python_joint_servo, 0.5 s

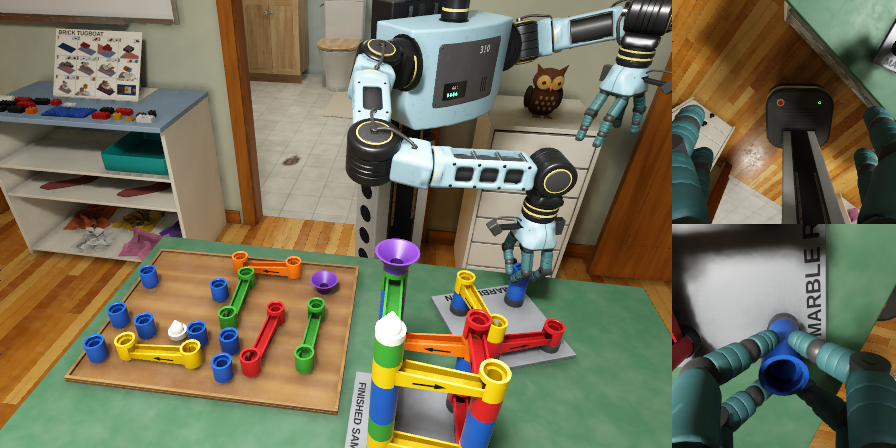R joints 69 41 -80 98 -106 88 82, 479 -160 85, 1 0 -100, -90 44 0, 5, tips 19 -11 130, 19 11 130, -19 11 129, -19 -11 129. L joints 111 36 -91 105 -71 97 -20, 422 103 305, 0 0 -100, 0 -100 0, 112, tips 19 66 131, 19 -66 131, -19 -66 131, -19 66 131. Torso joints 690. Base. Camera 867 -846 661, -70 45 -55, 54 84 1
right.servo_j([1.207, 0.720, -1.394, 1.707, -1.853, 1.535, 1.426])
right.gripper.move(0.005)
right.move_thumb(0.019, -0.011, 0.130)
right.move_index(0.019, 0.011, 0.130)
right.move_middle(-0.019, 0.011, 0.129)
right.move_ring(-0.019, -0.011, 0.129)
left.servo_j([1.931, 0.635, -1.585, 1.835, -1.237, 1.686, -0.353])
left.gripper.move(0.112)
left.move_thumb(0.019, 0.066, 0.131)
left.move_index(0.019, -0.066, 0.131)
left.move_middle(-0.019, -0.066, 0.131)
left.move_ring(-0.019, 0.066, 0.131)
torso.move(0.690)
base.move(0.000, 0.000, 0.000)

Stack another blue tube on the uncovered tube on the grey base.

right.servo_j([1.208, 0.721, -1.392, 1.713, -1.850, 1.540, 1.431])
right.gripper.move(0.013)
right.move_thumb(0.019, -0.015, 0.130)
right.move_index(0.019, 0.016, 0.130)
right.move_middle(-0.019, 0.016, 0.130)
right.move_ring(-0.019, -0.015, 0.130)
left.servo_j([1.933, 0.636, -1.583, 1.838, -1.235, 1.688, -0.350])
